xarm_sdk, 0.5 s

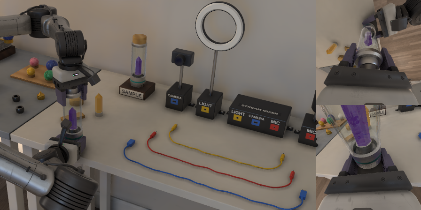R 427 28 21, 56 81 -14, 82 -57 0, 58. L 430 32 174, 1 0 -100, -94 -33 -1, 58. Base. Camera 216 -1191 828, 33 81 -48, 94 -34 6
right.set_servo_cartesian([427.4, 28.0, 20.9, 178.5, -82.1, 56.8])
right.set_gripper_position(526)
left.set_servo_cartesian([429.7, 32.1, 173.8, -179.6, 0.0, -70.7])
left.set_gripper_position(529)
base.move(0.0, 0.0, 0.0)

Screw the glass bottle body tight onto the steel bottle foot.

right.set_servo_cartesian([427.7, 28.2, 23.5, 178.4, -82.1, 57.6])
right.set_gripper_position(661)
left.set_servo_cartesian([429.9, 31.9, 174.3, -179.8, 0.0, -71.3])
left.set_gripper_position(431)
base.move(0.0, -0.1, 0.0)
